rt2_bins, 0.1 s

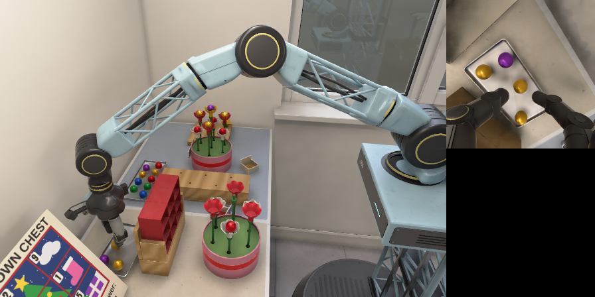R 885 222 66, 1 -2 -100, 76 -65 2, 36, tips 0 -31 176, 30 125 157, 0 29 178, -30 124 157. Base. Camera 473 820 786, 13 -83 -54, -99 -16 0

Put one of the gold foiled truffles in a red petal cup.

0 128 128 121 128 128 128 195 128 128 128 128 128 128 128 128 128 128 128 128 128 128 128
